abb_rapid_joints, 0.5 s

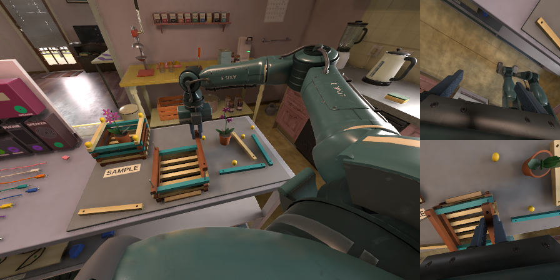R joints 105 44 -109 96 -77 82 67, 477 -213 155, -5 2 -100, -31 -95 0, 15. L joints 138 92 -127 132 -84 99 -139, 297 358 190, -1 0 -100, -1 -100 0, 110. Torso joints 429. Base. Head -31 43. Camera 100 -43 512, 62 -38 -68, -52 -85 0
T_ROB_R: MoveAbsJ [104.5,43.9,-108.5,95.9,-77.4,81.9,67.4], vmax, fine, tool0;
T_ROB_R: g_MoveTo 14.9;
T_ROB_L: MoveAbsJ [137.6,91.6,-127.1,132.3,-83.5,98.9,-138.7], vmax, fine, tool0;
T_ROB_L: g_MoveTo 110.0;
Set_torso [429.2];
Set_base [0.0,0.0,0.0];
Set_head [-31.4,43.0];

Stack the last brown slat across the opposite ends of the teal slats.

T_ROB_R: MoveAbsJ [103.5,43.8,-108.8,95.9,-78.1,81.0,67.4], vmax, fine, tool0;
T_ROB_R: g_MoveTo 0.0;
Set_base [0.1,0.2,0.0];
Set_head [-31.5,43.0];
